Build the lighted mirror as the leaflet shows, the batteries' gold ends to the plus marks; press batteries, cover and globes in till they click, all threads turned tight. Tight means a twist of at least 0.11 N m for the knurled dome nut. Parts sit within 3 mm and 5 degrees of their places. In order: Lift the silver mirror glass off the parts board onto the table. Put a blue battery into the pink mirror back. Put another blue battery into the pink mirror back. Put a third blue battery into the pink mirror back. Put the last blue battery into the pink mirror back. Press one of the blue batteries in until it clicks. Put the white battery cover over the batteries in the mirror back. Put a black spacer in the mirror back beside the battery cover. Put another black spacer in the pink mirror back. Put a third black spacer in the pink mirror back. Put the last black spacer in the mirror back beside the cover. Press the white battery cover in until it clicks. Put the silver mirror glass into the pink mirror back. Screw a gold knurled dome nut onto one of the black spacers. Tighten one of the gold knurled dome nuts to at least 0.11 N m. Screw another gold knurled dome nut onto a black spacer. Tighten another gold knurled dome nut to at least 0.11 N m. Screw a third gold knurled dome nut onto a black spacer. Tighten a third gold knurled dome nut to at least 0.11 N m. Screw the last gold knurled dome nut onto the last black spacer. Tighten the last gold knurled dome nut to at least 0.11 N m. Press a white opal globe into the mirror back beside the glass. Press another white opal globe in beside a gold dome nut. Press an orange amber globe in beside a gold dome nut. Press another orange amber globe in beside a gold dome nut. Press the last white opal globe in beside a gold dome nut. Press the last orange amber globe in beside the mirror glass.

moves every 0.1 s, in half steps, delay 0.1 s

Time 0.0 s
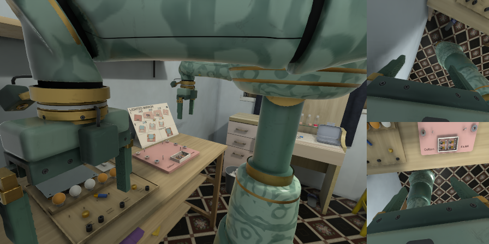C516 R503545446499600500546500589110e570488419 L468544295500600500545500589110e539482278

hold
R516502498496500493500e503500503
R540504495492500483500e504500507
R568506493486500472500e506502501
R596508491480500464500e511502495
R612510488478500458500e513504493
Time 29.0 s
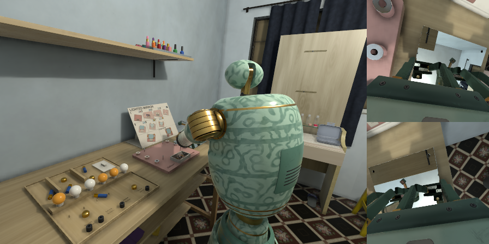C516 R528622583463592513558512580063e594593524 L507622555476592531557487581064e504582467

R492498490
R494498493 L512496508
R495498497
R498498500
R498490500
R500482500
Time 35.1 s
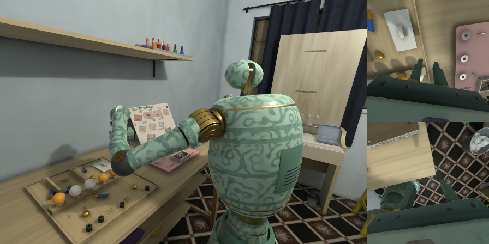C516 R582591553500600501559500581061e649559539 L421601454498599514585494553027e449576385

L414500398488516501500e499472466
L414500400488516501500
L414498398490514500500
L417500402492512500500e494478493
L418500406492510502500
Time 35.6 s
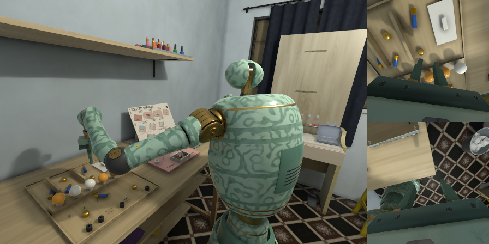C516 R582591553500600501559500581061e649559539 L399601428500600506591497541027e449569377

L426500414493508504500
L447510438
L469518464496502501500
L486514485496502501500
L495506497
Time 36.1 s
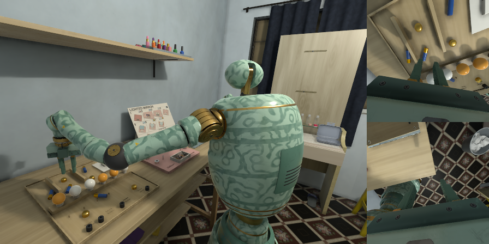C516 R582591553500600501559500581061e649559539 L383602409500600502594499535027e447566380

hold
hold
hold
hold
L499514496
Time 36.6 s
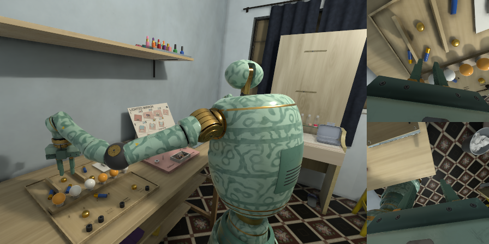C516 R582591553500600501559499581061e649559540 L382604408500600501594500534027e447567380

L499530494
L499548494500502500500
L499558496
L500556498
L500546498
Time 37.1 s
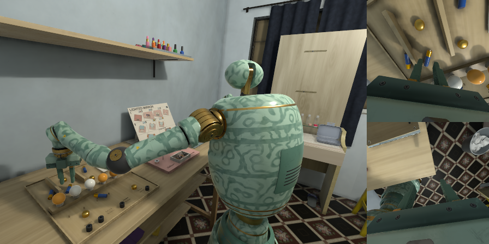C516 R582591553500600501559500581061e649559540 L382615408500600500594500534027e448571381

L502532498
L502522500
L500512500
hold
hold
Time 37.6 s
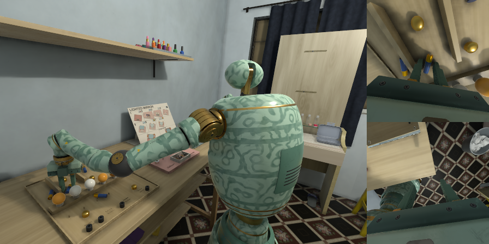C516 R582591553500600501559500581061e649559540 L382622408500600500594500534027e449574382

hold
L502498498500500500473
hold
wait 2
L502488502e500504502
L507468505
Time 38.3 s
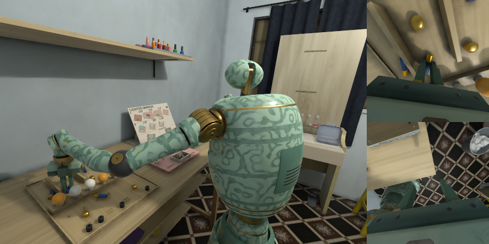C516 R582591553500600501559499581061e649559540 L382622407500600500594500534013e449574382

L514442509500504500500
L521414514500506500500
L541410526500510500500
L567428545500514500500
L593456559500520498500
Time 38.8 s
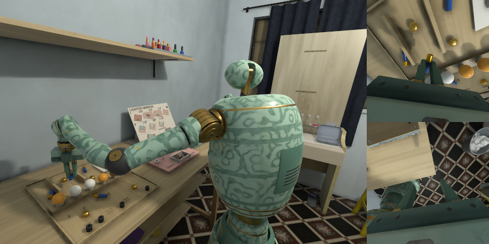C516 R582591553500600501559499581061e649559540 L385608410499600500595501531013e449569377

L607482566501522496500e509482465
L612496570501524496500e507492478
L612500571501526496500e502494491
L612500571502526498500e497494503
L612502571502524498500e493500516
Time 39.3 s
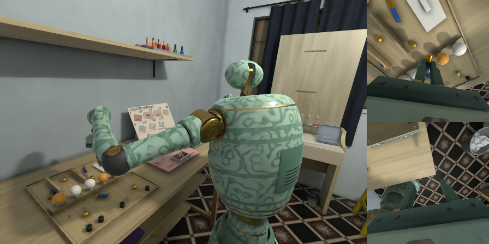C516 R582591553500600501559499581061e649559540 L413600428499600499599501510013e450564369

L612502571502524498500e490508531
L610500570502524498500e487514544
L610500570502524498500e486520556
L613500573502526498500e483516569
L611498574502526498500e483510580
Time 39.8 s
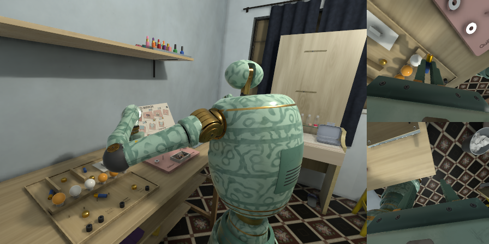C516 R582591553500600501559499581061e649559540 L442600447499600500599501488013e448567377

L610498572502526498500e485504589
L612498571500526498500e487500599
L610500572500524498500e493496608
L612500571502524498500
L612498571502524498500e512496620
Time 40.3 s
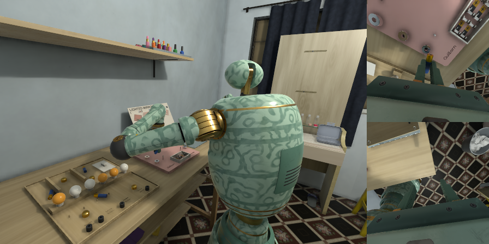C516 R582591553500600501559499581061e649559540 L470600466499600499594501466013e444567402

L610498572502524498500e523494624
L611498574502524500500e536498625
L605508567502522500500e547510612
L590524556502518498500e554526588
L564538539502512498500e547540553
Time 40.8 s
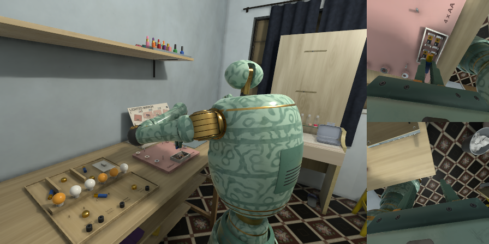C516 R582591553500600501559499581061e649559540 L496600483499600500585501448013e451567433

L531546520502508500500e533548517
L510538506
L502518500500502500500
hold
hold
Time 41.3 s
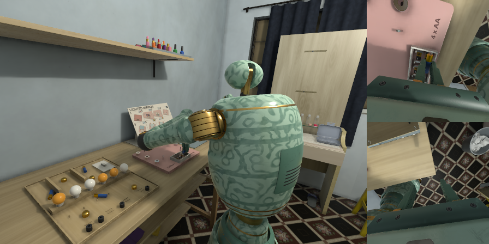C516 R582591553500600501559499581061e649559540 L507610490500600500581500441013e458576439

hold
hold
L495506497
L493514495
L495518497
L498518498
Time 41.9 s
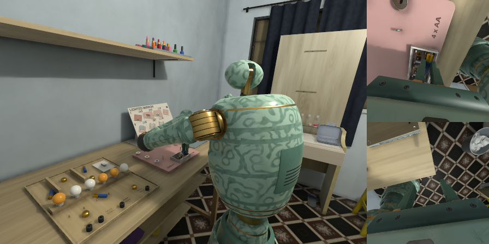C516 R582591553500600501559500581061e649559540 L506611489500600500581500441013e458577438

L500518500
L500516500
L502516498
L502514498
L500508500
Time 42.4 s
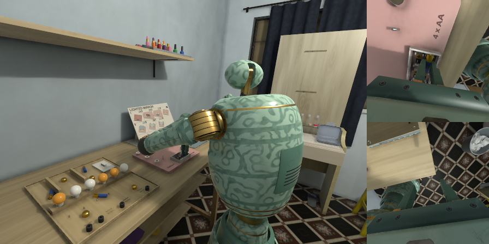C516 R582591553500600501559500581061e649559540 L506616489500600500581500441013e460581437

L500502500
hold
hold
L500502500502500500510
L500502500502500500503
L500494500500500500500e502502502
